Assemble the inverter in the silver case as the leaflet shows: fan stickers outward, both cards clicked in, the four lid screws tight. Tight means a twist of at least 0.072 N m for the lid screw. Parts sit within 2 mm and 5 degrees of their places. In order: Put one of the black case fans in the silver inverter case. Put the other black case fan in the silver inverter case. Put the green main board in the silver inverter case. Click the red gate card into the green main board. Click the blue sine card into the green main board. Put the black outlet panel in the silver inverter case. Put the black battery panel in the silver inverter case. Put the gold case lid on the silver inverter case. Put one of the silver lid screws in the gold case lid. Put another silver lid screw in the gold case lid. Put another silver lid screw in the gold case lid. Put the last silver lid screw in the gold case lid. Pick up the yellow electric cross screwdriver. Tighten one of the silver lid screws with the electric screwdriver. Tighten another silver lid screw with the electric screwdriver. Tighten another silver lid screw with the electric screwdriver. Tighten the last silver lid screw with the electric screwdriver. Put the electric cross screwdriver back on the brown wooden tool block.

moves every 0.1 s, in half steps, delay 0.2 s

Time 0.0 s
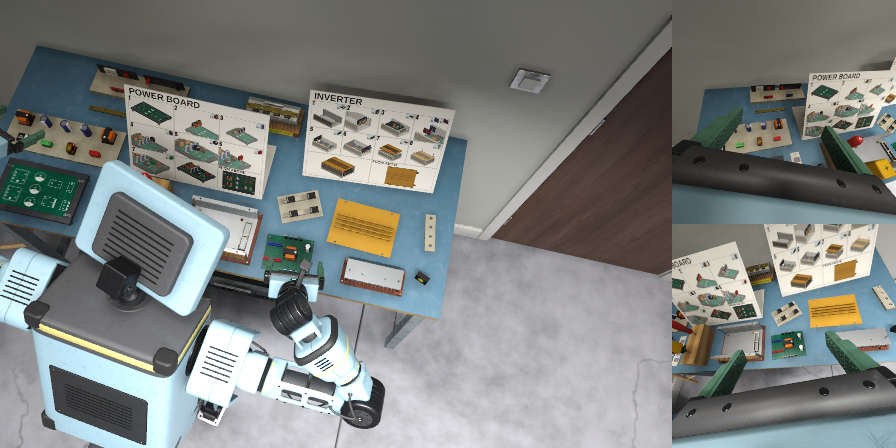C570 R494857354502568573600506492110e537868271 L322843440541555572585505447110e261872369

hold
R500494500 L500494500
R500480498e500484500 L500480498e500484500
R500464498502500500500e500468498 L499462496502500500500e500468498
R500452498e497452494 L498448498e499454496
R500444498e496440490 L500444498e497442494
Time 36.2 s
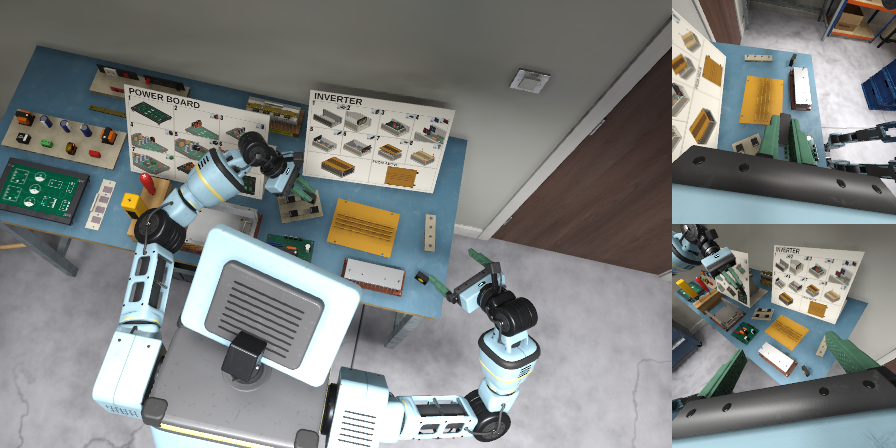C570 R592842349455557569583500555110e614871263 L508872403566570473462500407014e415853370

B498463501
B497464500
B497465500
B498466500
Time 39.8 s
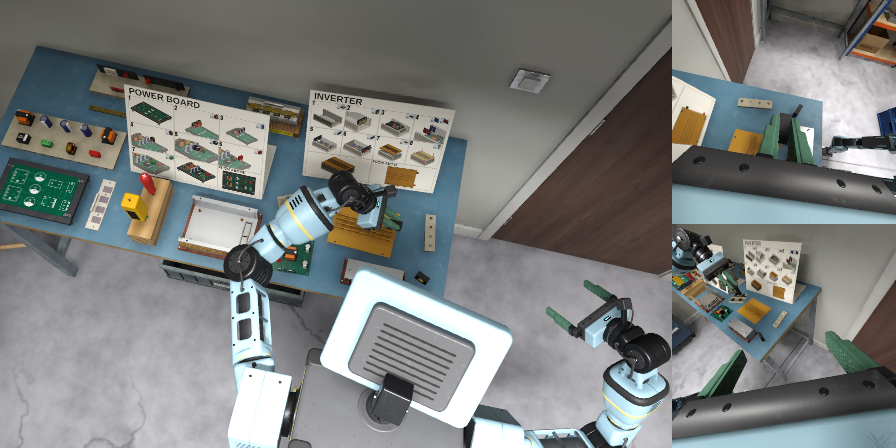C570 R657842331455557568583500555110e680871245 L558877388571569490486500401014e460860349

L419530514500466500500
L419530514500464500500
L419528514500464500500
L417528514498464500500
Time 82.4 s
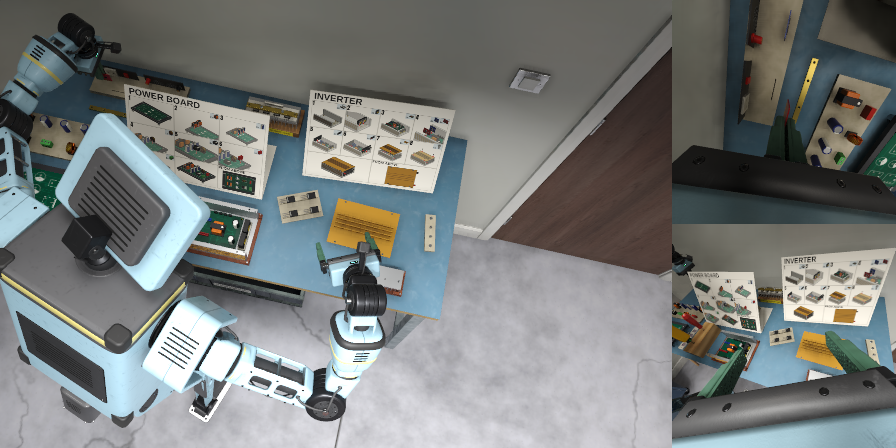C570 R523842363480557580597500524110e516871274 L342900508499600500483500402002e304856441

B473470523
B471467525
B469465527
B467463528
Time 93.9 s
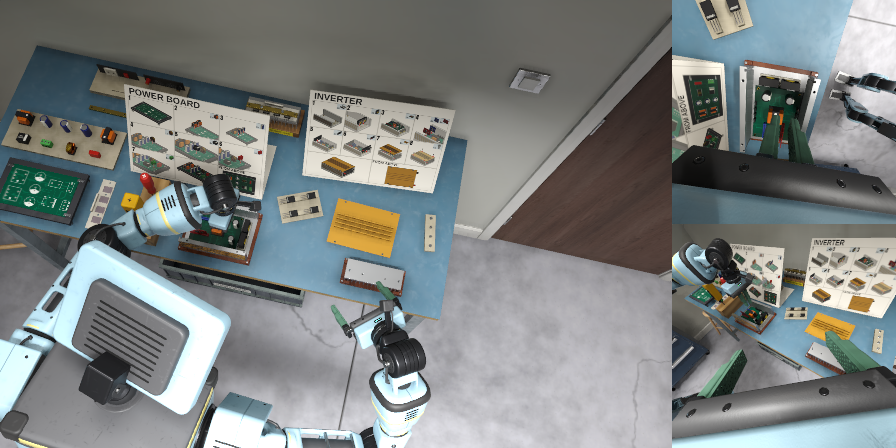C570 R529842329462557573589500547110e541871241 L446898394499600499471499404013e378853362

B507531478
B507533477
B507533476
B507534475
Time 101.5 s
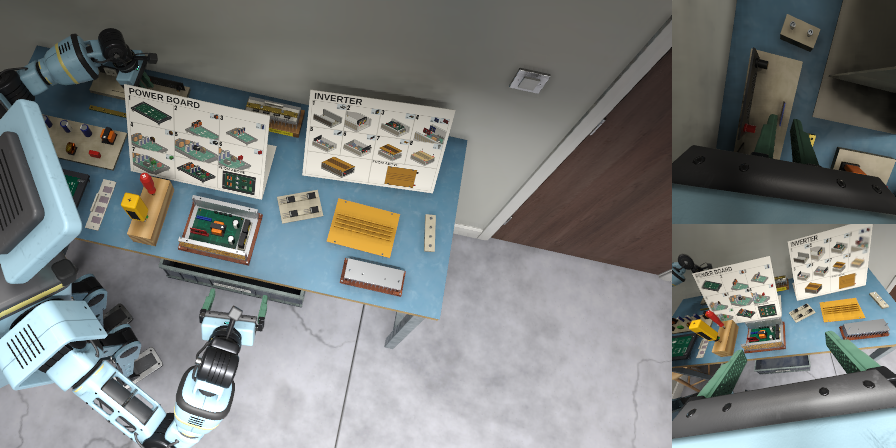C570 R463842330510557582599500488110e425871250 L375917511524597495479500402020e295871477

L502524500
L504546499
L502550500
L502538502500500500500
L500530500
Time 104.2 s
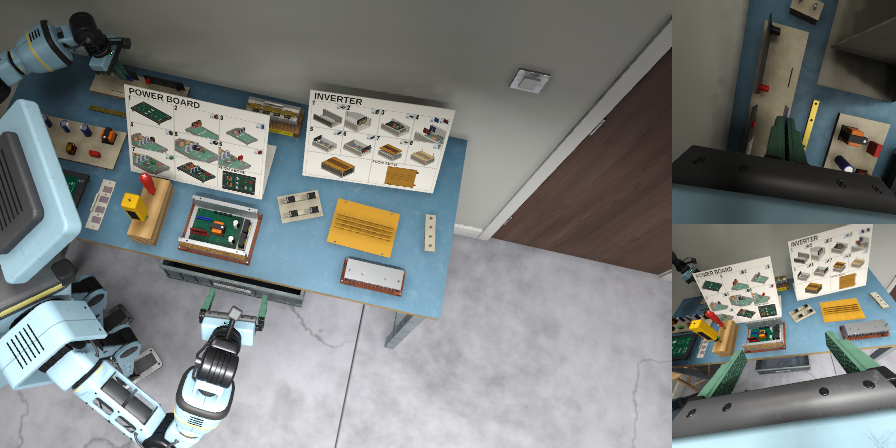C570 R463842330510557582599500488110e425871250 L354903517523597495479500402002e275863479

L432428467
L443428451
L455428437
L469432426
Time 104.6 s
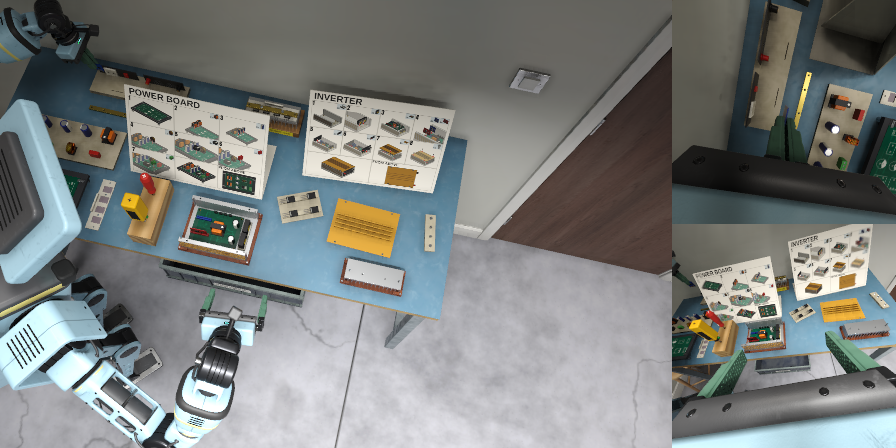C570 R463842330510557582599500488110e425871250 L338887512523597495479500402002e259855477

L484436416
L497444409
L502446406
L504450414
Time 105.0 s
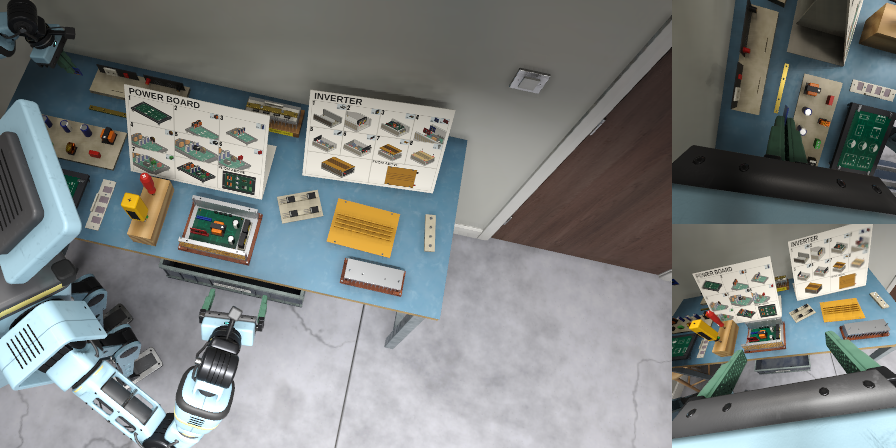C570 R463842330510557582599500488110e425871250 L332872496523597496479501402002e252849475

L504458428
L504472451
L502488477
hold
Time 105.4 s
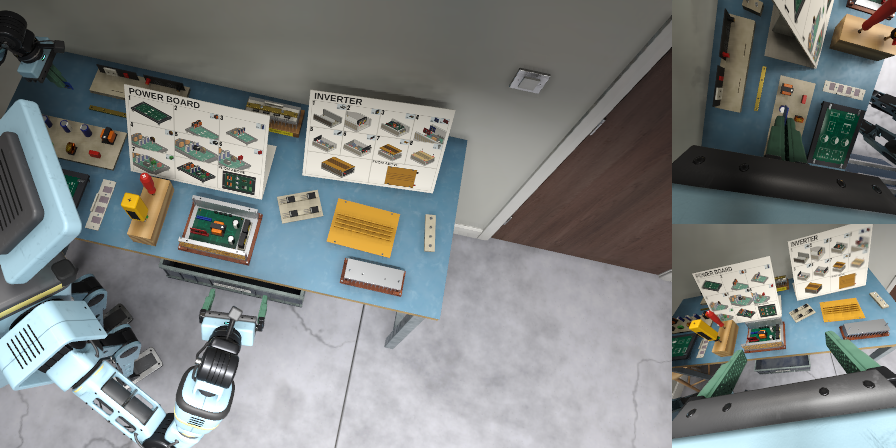C570 R463842330510557582599500488110e425871250 L332862479523597496479501402002e253848476

hold
hold
hold
B500498501
B500496501
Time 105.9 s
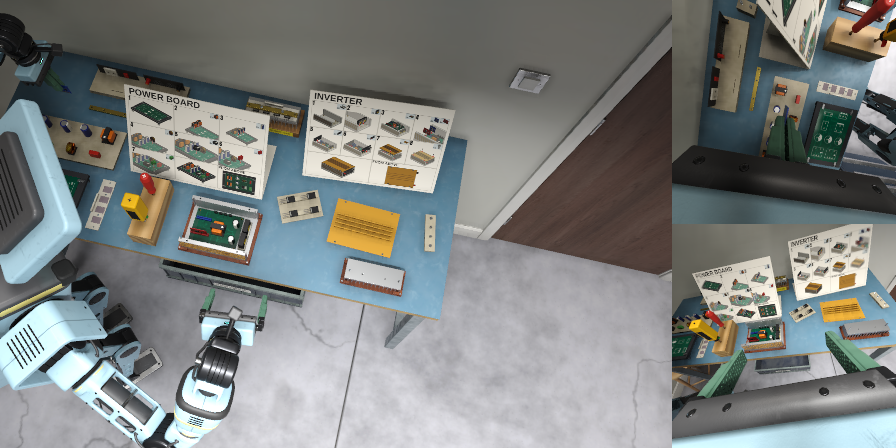C570 R463842330510557582599500488110e425871250 L333862477523597495479500402002e254848476

B501494501
B501492502
B501490503
B501488504
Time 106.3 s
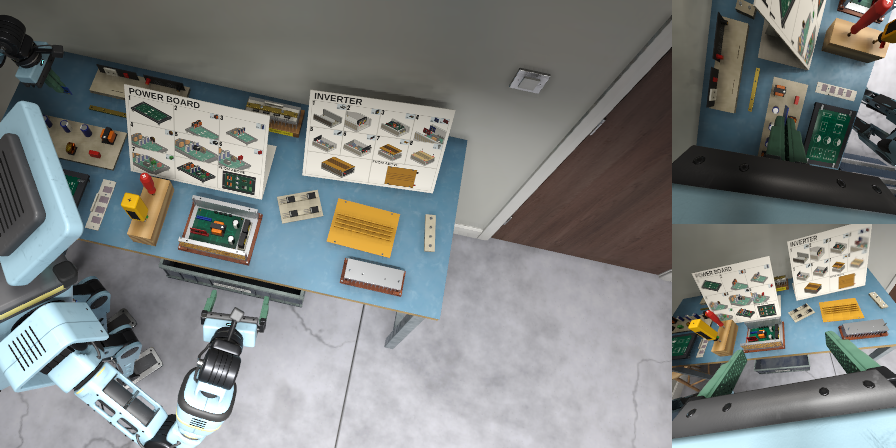C570 R464842329509557582599500489110e427871249 L334862475524597495480500402002e255848474

B502486504
B502484504
B502483505
B502481505
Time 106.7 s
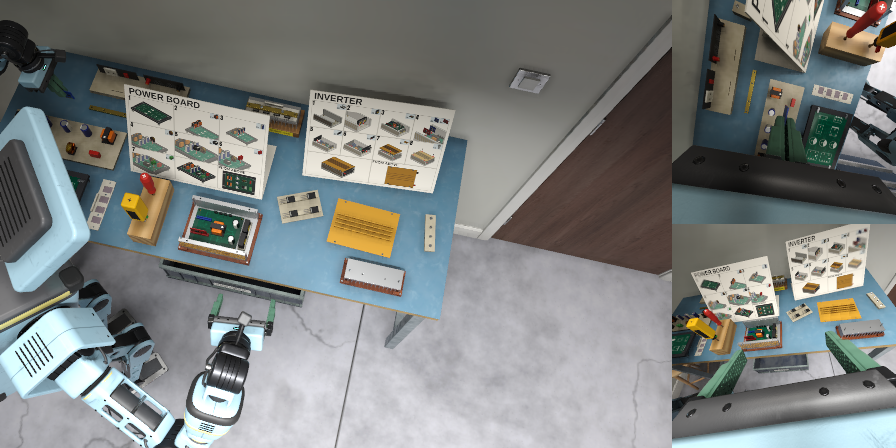C570 R469842326508557582599500490110e432871246 L336862471524597495481500402002e257848469

B502479506
B502477506
B503476507
B503474507
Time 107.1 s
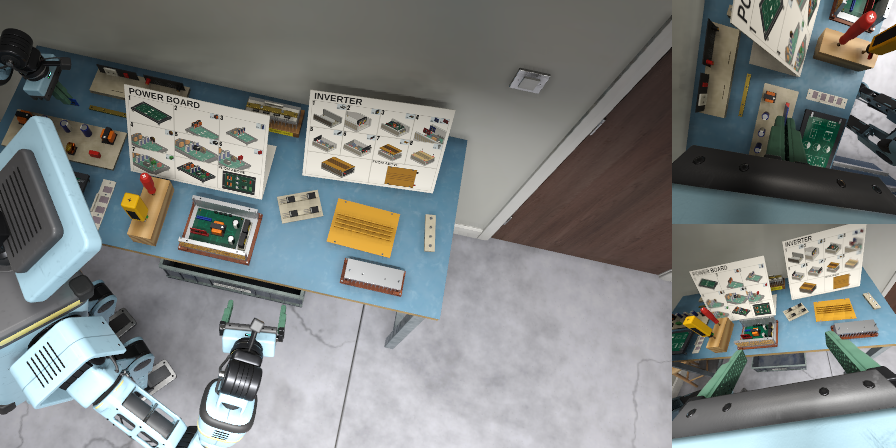C570 R475842323507557582600500492110e440871241 L340862465524597496483500402002e262848461

B503473508
B503471508
B504469509
B504468509
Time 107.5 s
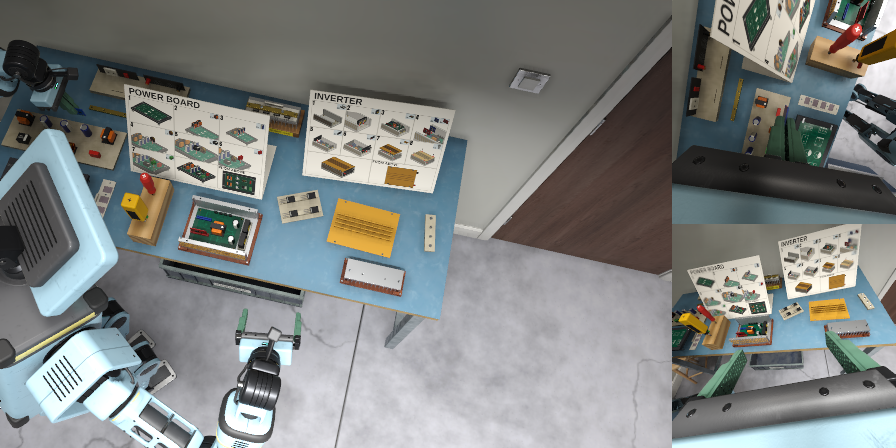C570 R484842318505557582600500494110e451871236 L346862457524597496485500401002e267848451

B504467509
B504466510
B504465510
B504464510
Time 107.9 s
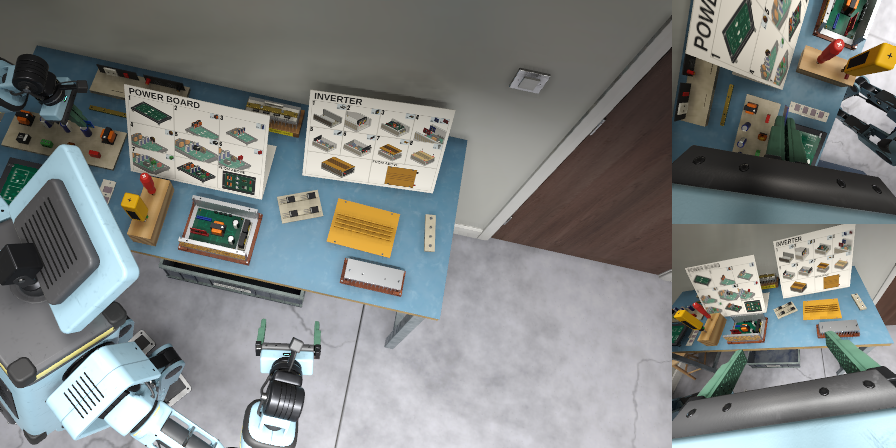C570 R495842313503557582600500497110e464871229 L353862448524597497488500401002e275848440

B504464510
B504463511
B504462511
B505461511
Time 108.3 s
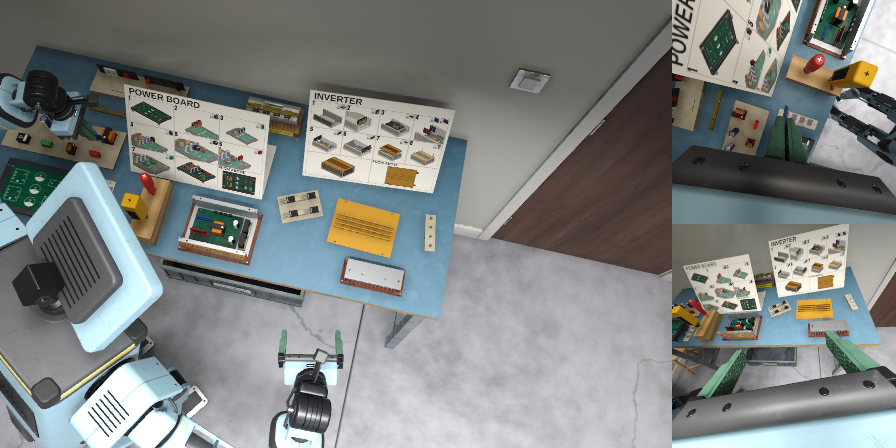C570 R508842307500557582600500500110e479871223 L361862438524597498491500400002e283848427

B505460511
B505460511
B504461511
B504460511
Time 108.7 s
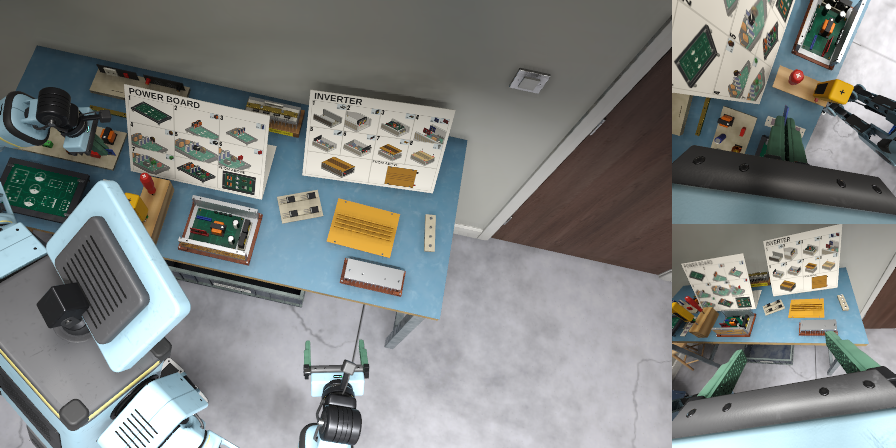C570 R522842301497557582600500503110e496871216 L371862427524597499494500400002e293848414

B505459511
B505460511
B505460512
B505460512
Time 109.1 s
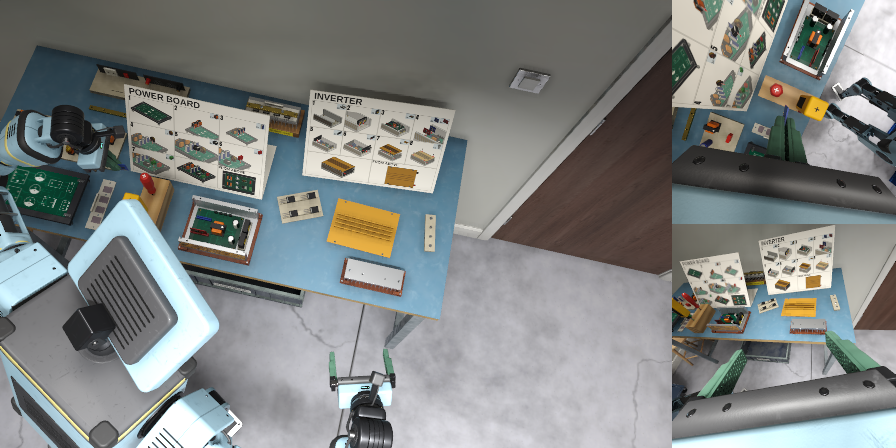C570 R537842295494557582600500507110e513871210 L382862415524597500498500400002e303848400

B504461511
B504461511
B505461511
B505462511
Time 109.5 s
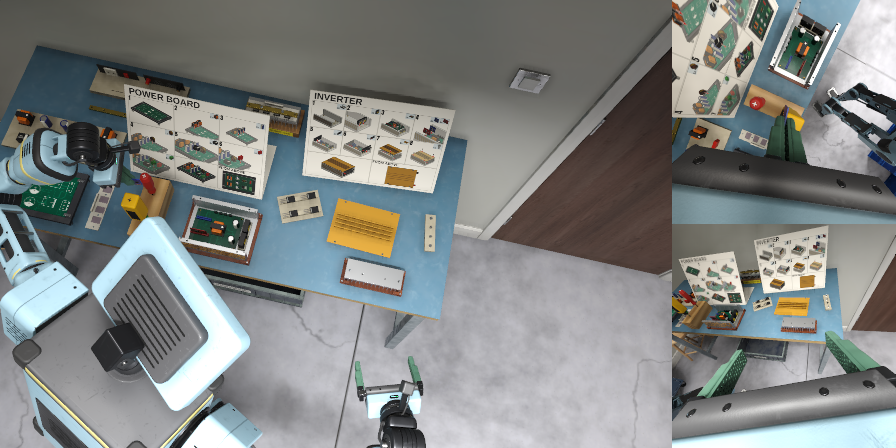C570 R549842291492557582599500510110e529871205 L390862406524597500501500400002e313848388

B504462510
B504463510
B504464510
B504466510
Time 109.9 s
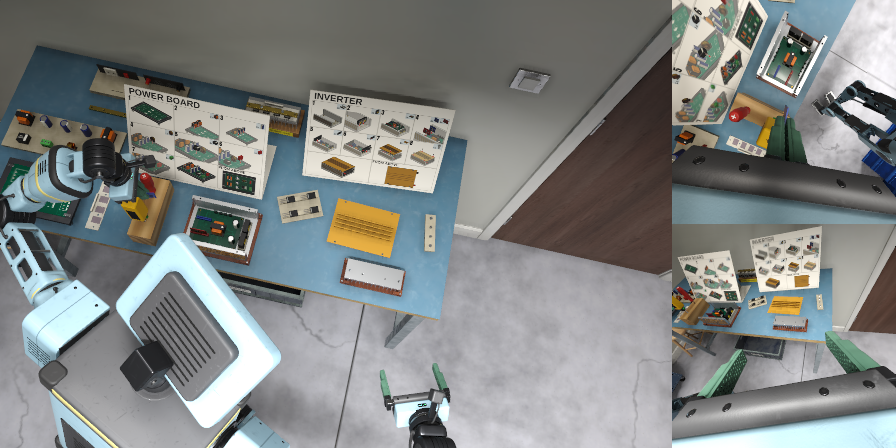C570 R564842287489557581599500514110e546871200 L401862396524597501505500400002e324848376

B504467510
B504467509
B503469508
B503470508
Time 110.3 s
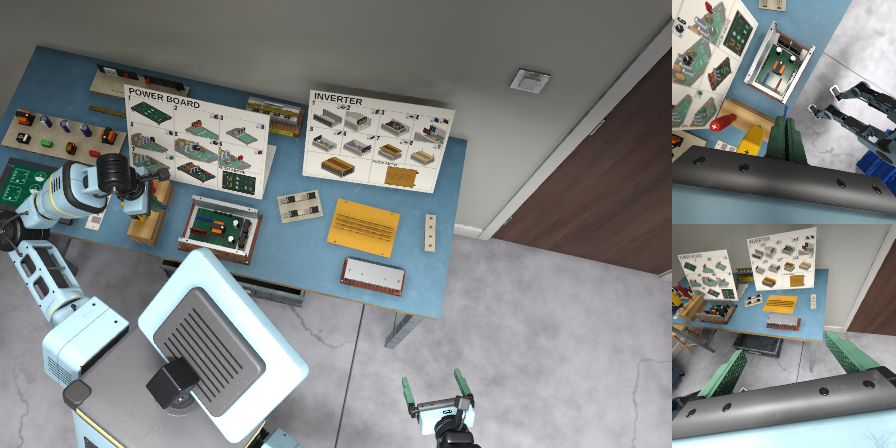C570 R575842284487557581599500516110e561871196 L409862389524597502507500400002e333848365

B503472508
B503473508
B503475508
B503476507
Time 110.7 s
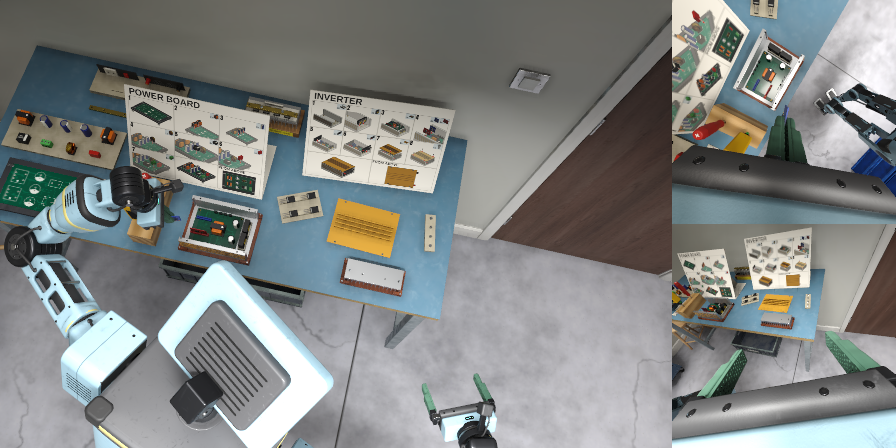C570 R585842281485557581598500519110e573871193 L417862382524597502510500400002e342848357

B503477506
B502479506
B502481506
B502483505
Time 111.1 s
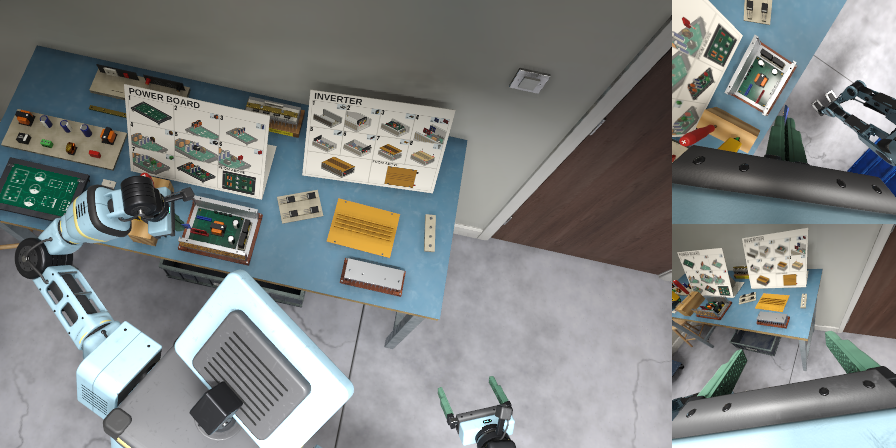C570 R594842280483557580598500521110e583871191 L423862377524597503512500401002e348848350

B502485504
B501487503
B501488503
B501490503
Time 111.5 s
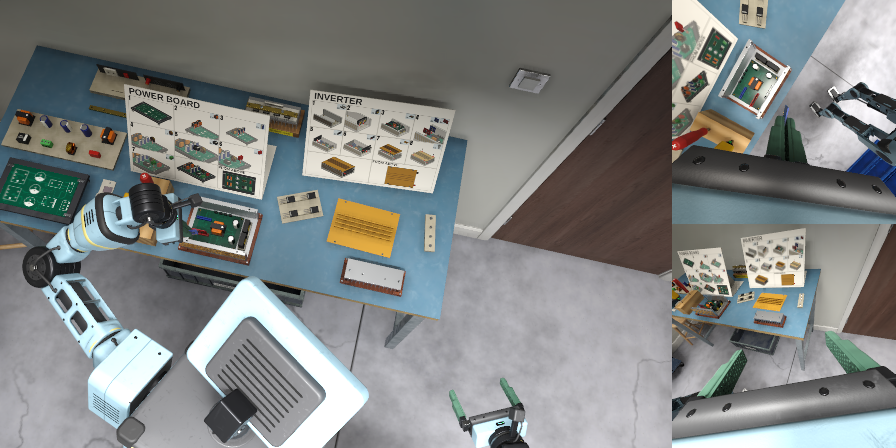C570 R599842278482557580598500522110e590871190 L427862374524597503513500401002e353848346

B501493502
B501495501
B501497501
hold
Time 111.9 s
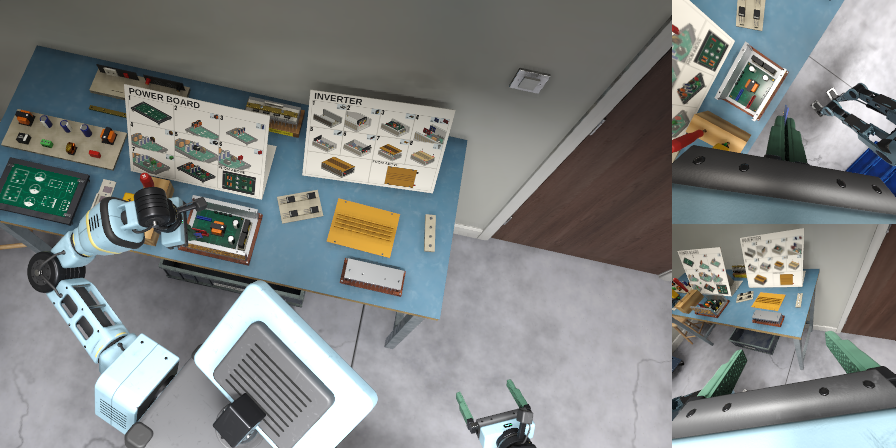C570 R602842278481557580597500523110e593871189 L430862372524597503514500401002e356848344

hold
hold
L497526517500504500500
L494554536500510500500
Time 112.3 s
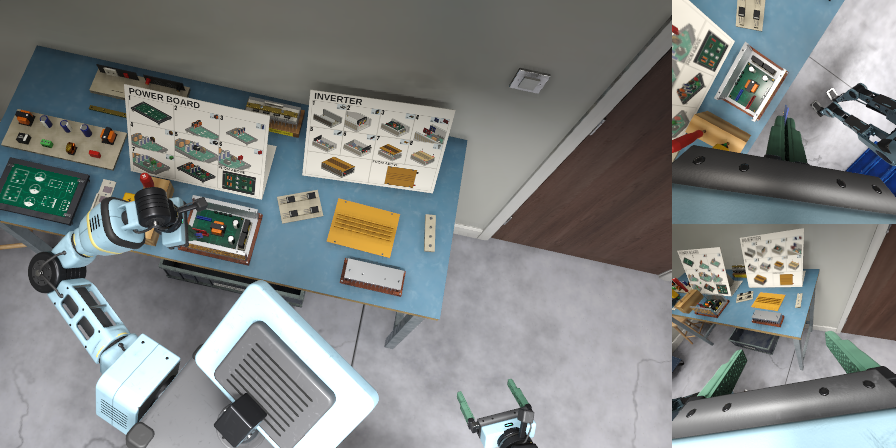C570 R602842278481557580597500523110e594871190 L430862372524597503514500401002e356848344

L492570546500512500500
L493576552500514500500
L491580554502514500500
L491582554502514500500
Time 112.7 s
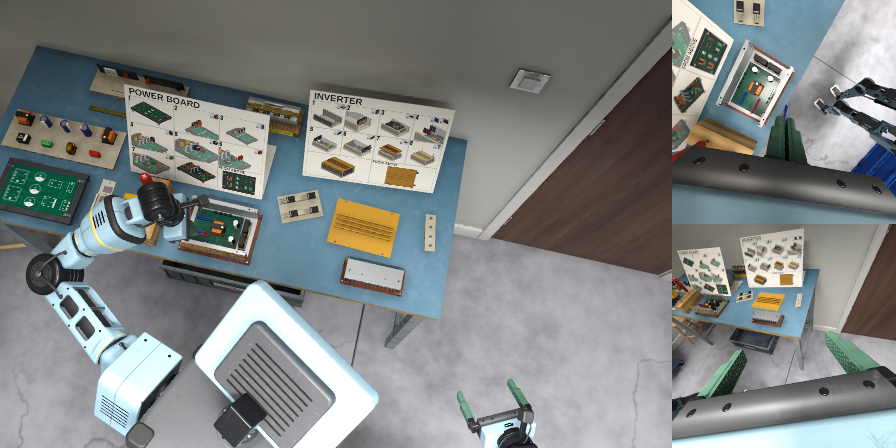C570 R602842278481557580597500523110e594871190 L428876381524597501505499400002e354850342

L491580554502514500500
L491582554500516500500
L491582554500514500500
L491580554502514500500
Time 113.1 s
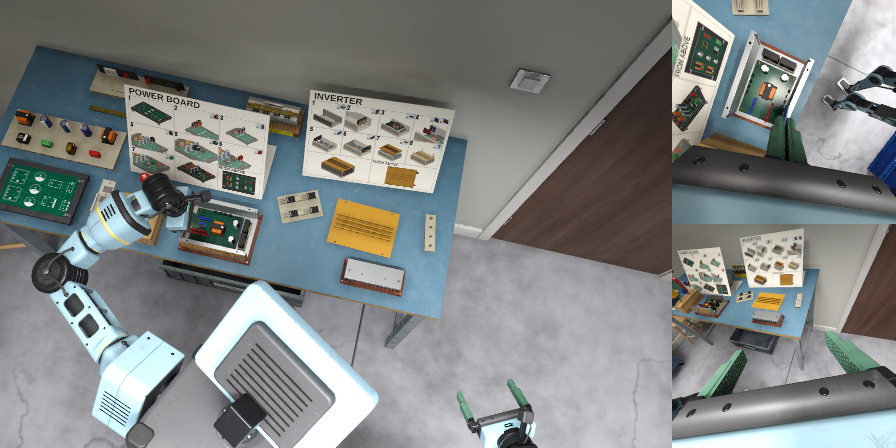C570 R602842278481557580597500523110e594871190 L426894393524597498493499400002e357856343

L491580554502514500500
L493576552502514500500
L495562541502510500500
L495544531502508500500
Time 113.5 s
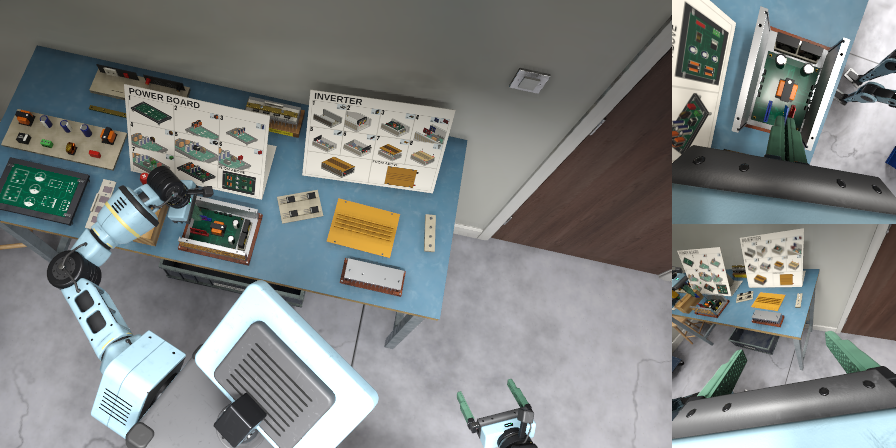C570 R602842278481557580597500523110e594871190 L424911404524597495483500401002e363863346

L497524517
hold
hold
hold
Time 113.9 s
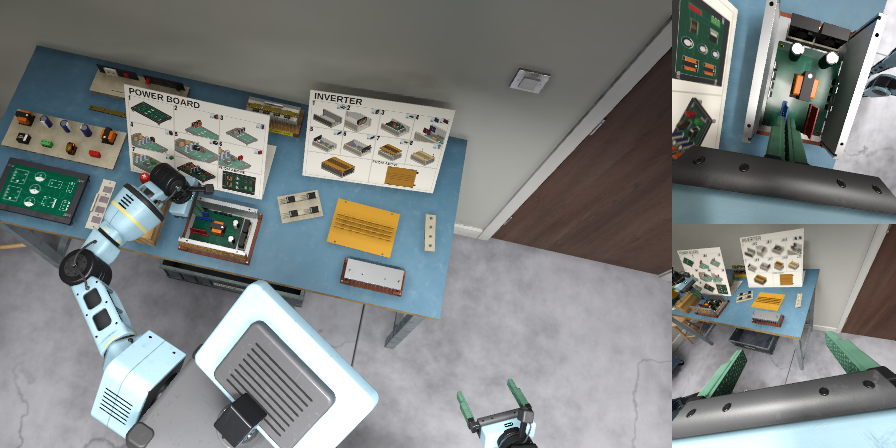C570 R602842278481557580597500523110e594871190 L423918408524597495479500402002e366866348

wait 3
L502516500496500501500
L502530502494502501500
L502524502
L500508500
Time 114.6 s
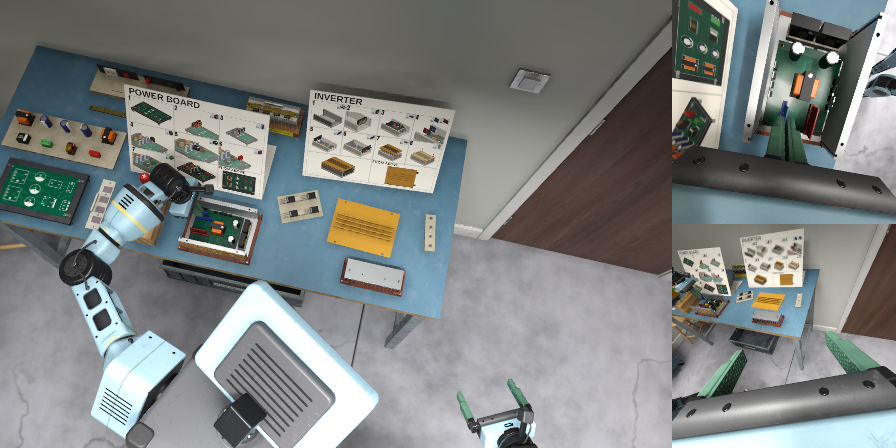C570 R602842278481557580597500523110e594871190 L423920408524597493479498402002e367867348

hold
hold
L500504500498500500500
hold
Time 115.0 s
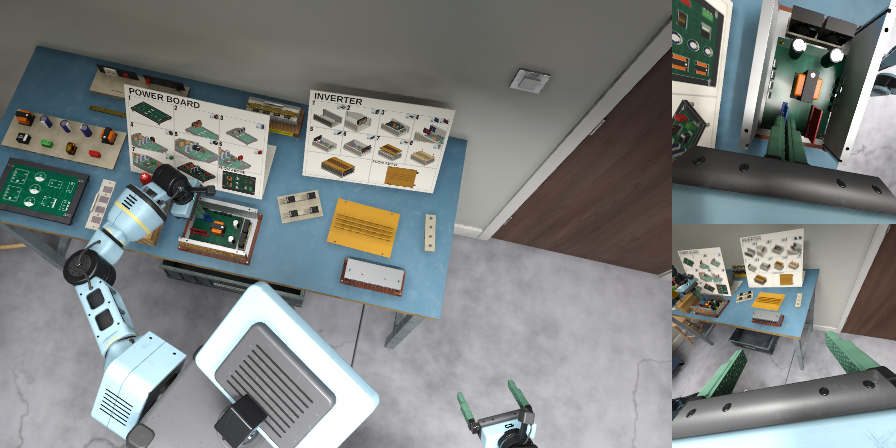C570 R602842278481557580597500523110e594871190 L423921408523597493479498402002e367868348

hold
hold
hold
hold
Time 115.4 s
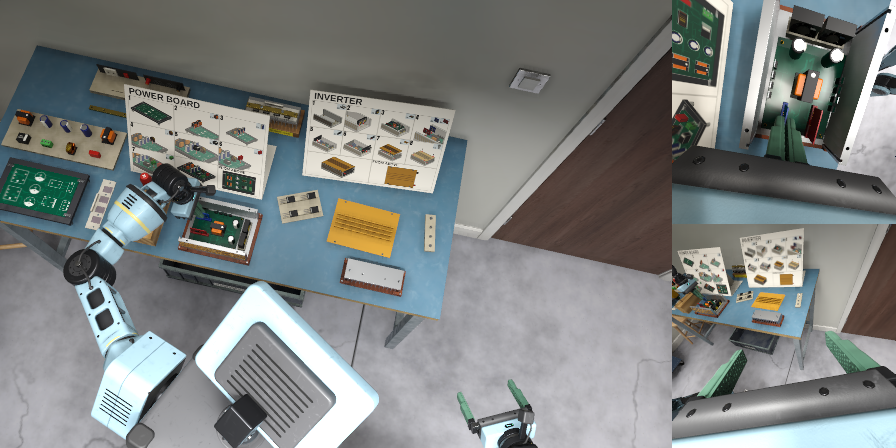C570 R602842278481557580597500523110e594871190 L423921409523597493479498402002e368868348

hold
hold
hold
hold
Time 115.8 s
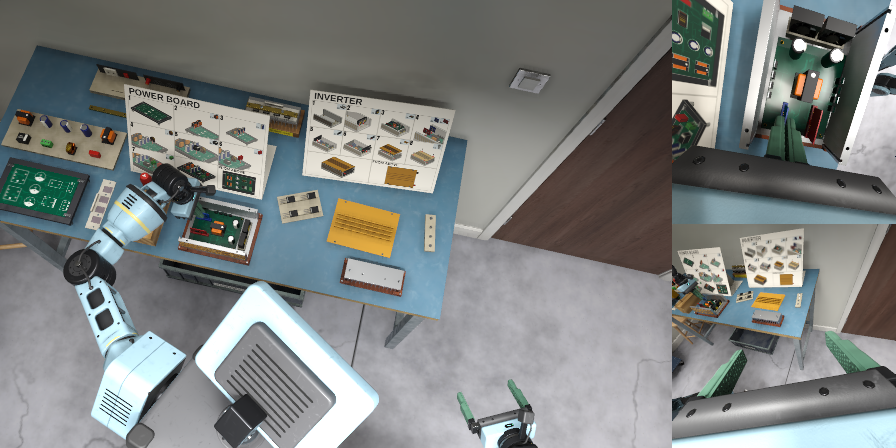C570 R602842278481557580597500523110e594871190 L423921409523597493479498402002e368868348

hold
hold
hold
hold
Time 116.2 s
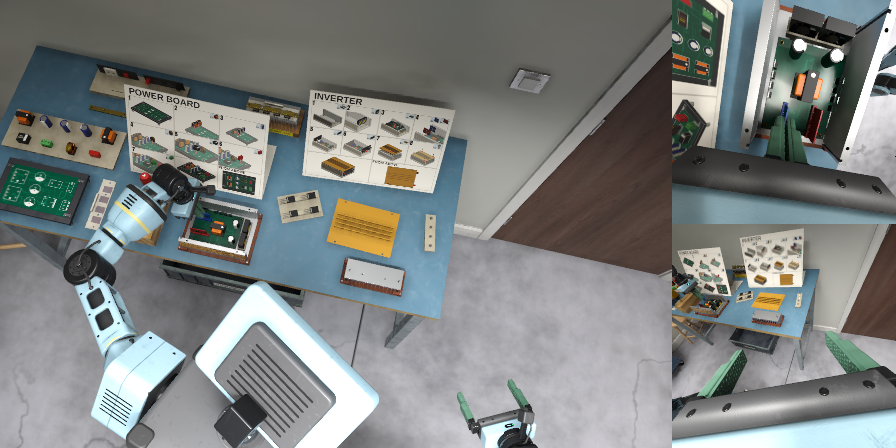C570 R602842278481557580597500523110e594871190 L423921409523597493479498402002e368868348

hold
hold
hold
hold
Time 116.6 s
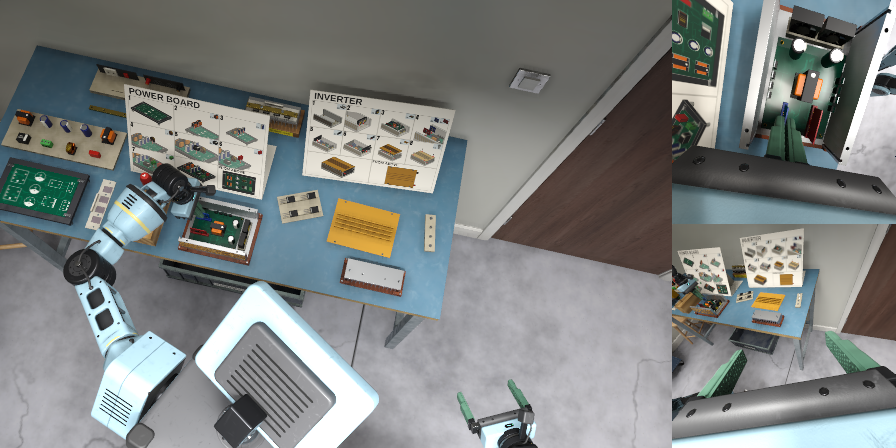C570 R602842278481557580597500523110e594871190 L423921409523597493479498402002e368868348

hold
hold
hold
hold
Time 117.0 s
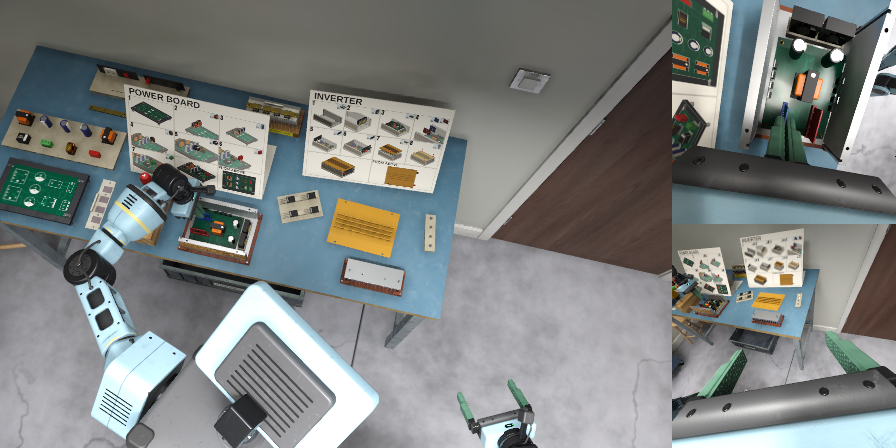C570 R602842278481557580597500523110e594871190 L423921409523597493479498402002e368868348

L500510498
L500514498
L498520498
L498524498
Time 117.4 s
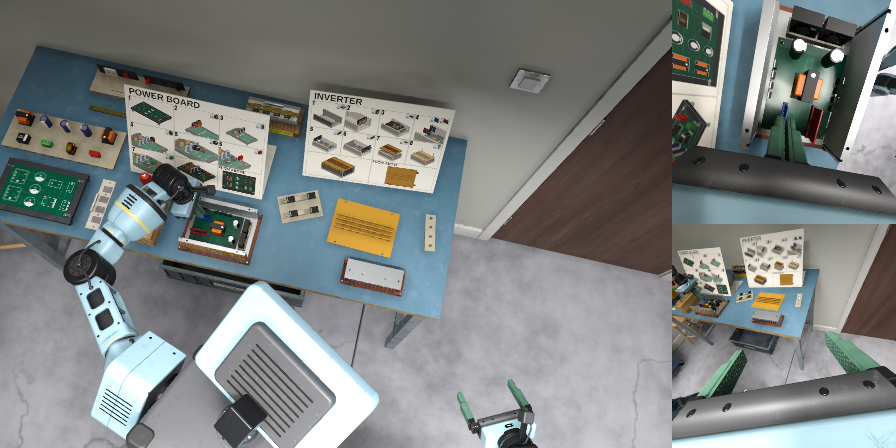C570 R602842278481557580597500523110e594871190 L423921409523597493479498402002e367868348

L500532498
L500540498
hold
L495508509500500500500
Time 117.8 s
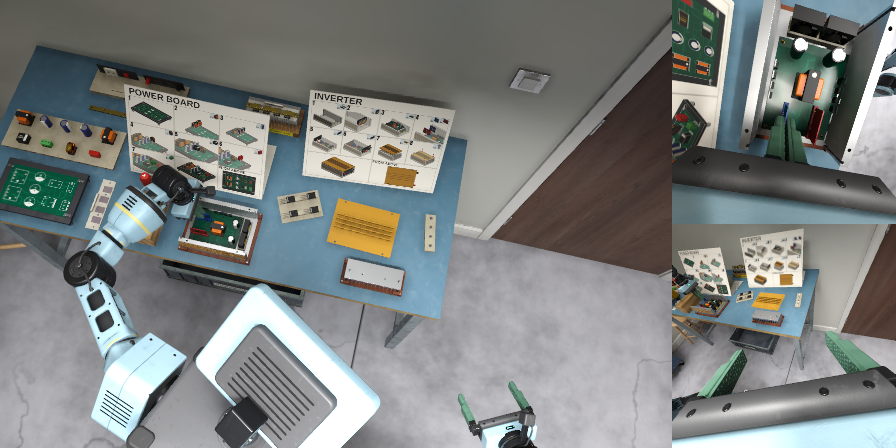C570 R603843277481557580597500523110e594871190 L423922409524597495479500402002e368868348

hold
R495496509
hold
hold
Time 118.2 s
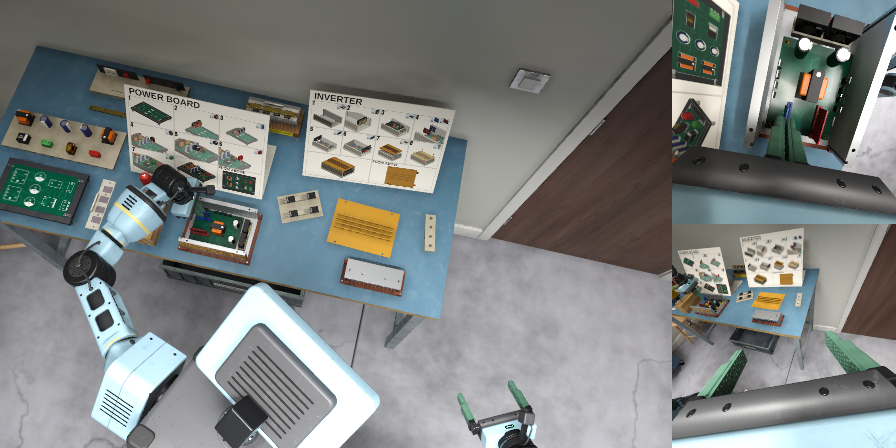C570 R602843278481557580597500523110e594871190 L423921410524597496479502402002e367868348

hold
hold
hold
hold
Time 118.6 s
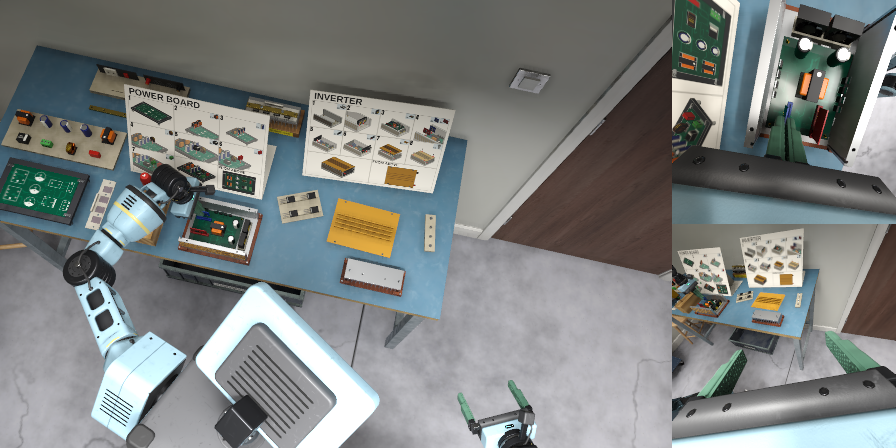C570 R603842277481557580597500523110e594871190 L423921410524597496479501402002e367868348

hold
hold
hold
hold
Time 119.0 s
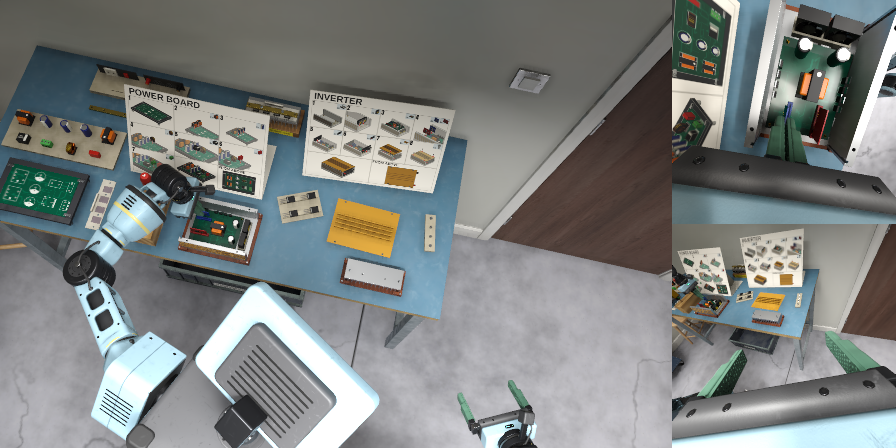C570 R603842277481557580597500523110e594871190 L423921410524597496479501402002e367868348

hold
hold
hold
hold
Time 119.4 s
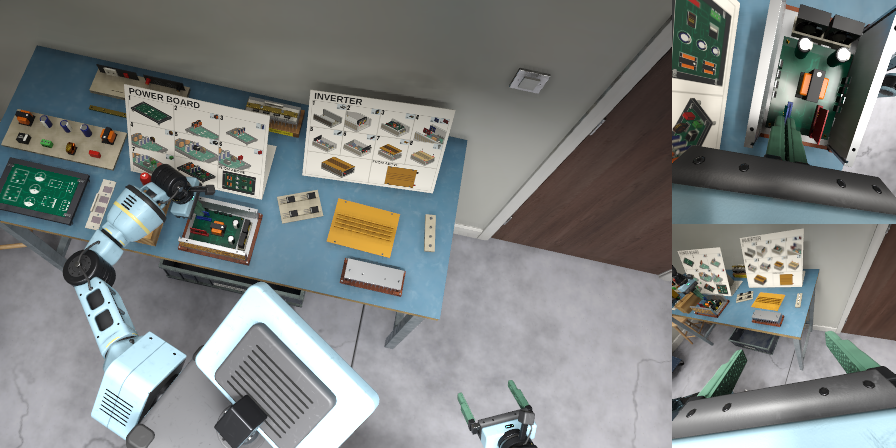C570 R603842277481557580597500523110e594871190 L423921410524597496479501402002e367868348

hold
hold
hold
hold
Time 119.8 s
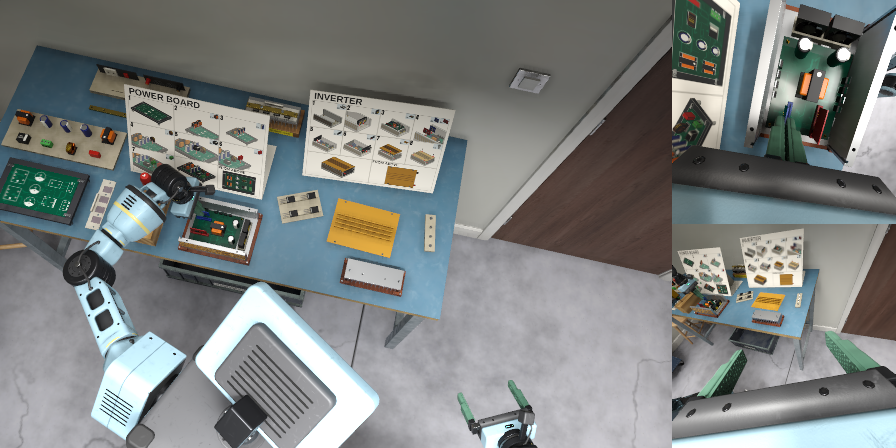C570 R603842277481557580597500523110e594871190 L423921410524597496479501402002e367868348

hold
hold
hold
hold
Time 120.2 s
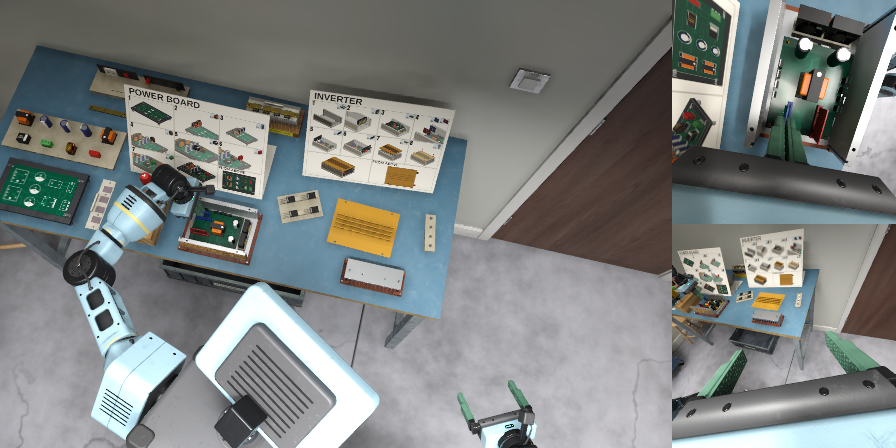C570 R603842277481557580597500523110e594871190 L423921410524597496479501402002e367868348

hold
L500514498
hold
hold
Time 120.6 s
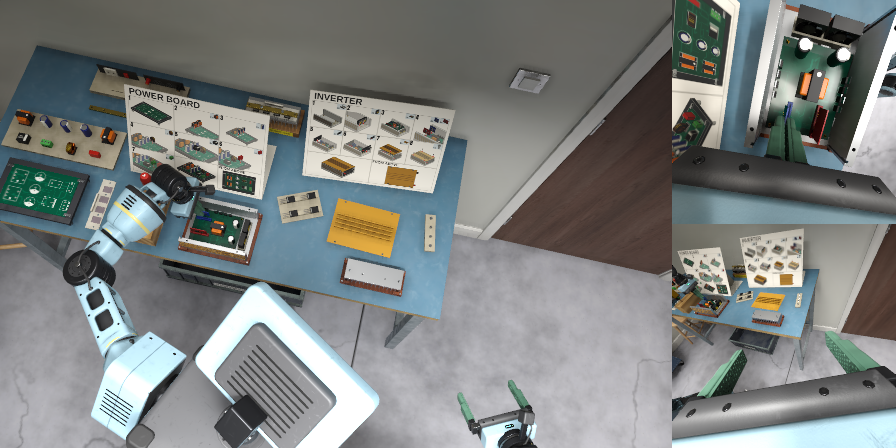C570 R603842277481557580597500523110e594871190 L423921410524597496479501402002e367868348

L500514498
hold
hold
hold
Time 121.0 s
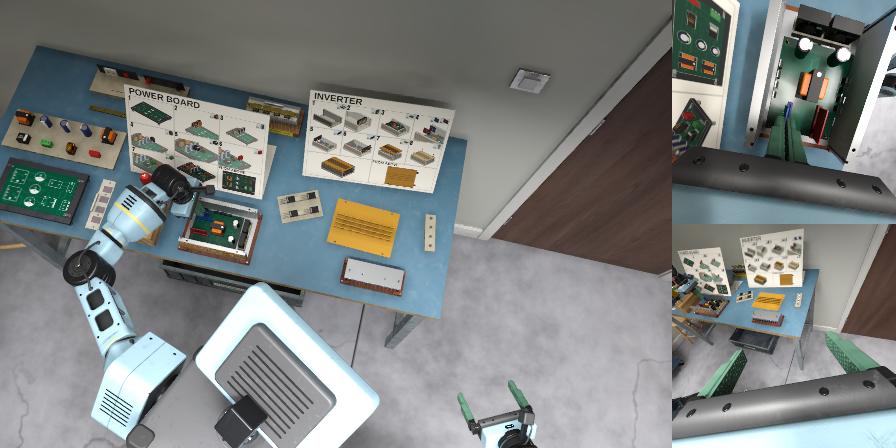C570 R603842277481557580597500523110e594871190 L423921410524597496479502402002e367868348

hold
hold
hold
hold
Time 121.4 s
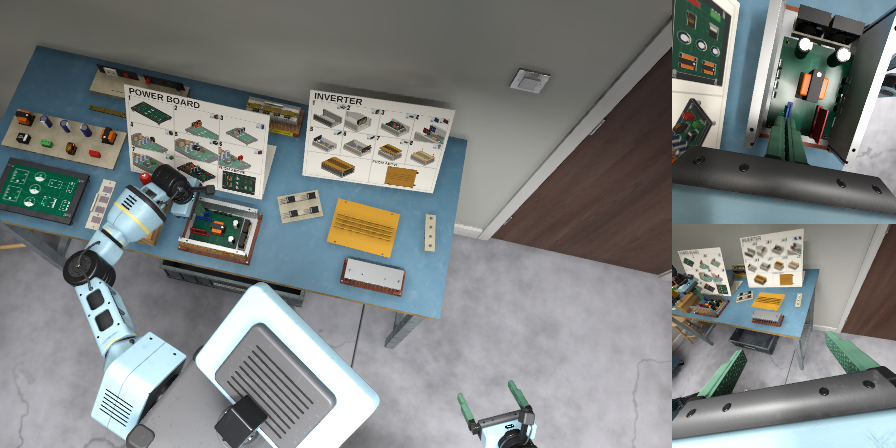C570 R603842277481557580597500523110e594871190 L423921410524597496479502402002e367868348

hold
hold
hold
hold
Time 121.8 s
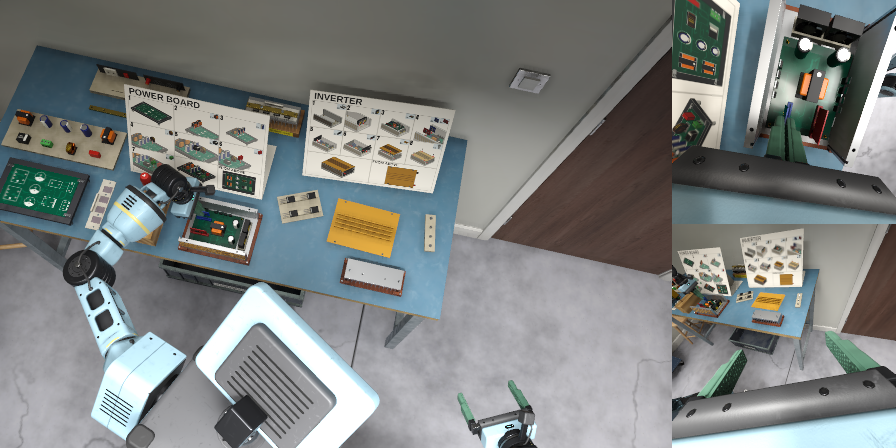C570 R603842277481557580597500523110e594871190 L423921410524597497479502402002e367868348

hold
hold
hold
hold
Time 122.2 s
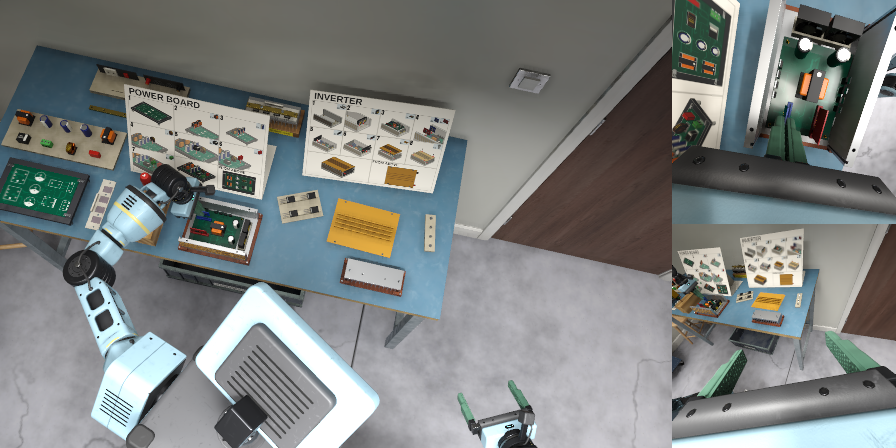C570 R603842277481557580597500523110e594871190 L423921410524597497479502402002e367868348

hold
hold
hold
hold
